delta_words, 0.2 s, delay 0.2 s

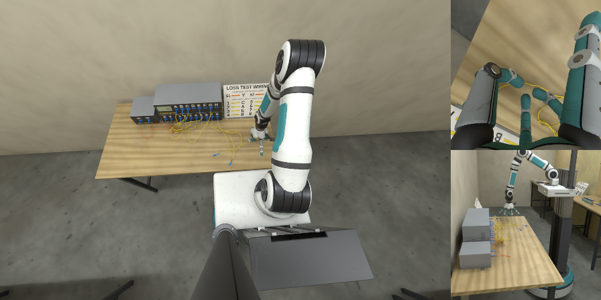R 219 903 489, 8 100 -1, -98 8 18, 23, tips 0 -19 132, 110 -36 131, 12 16 132, -12 16 132, -109 -36 132. Base. Camera 950, 0 91 41, 100 0 0

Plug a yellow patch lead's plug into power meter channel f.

R right 9 up 17 away 22 tipaway 1 ccw 27 tipright 8 open 1t500500501i503499497m500500501r500501501l496499496 B500500500
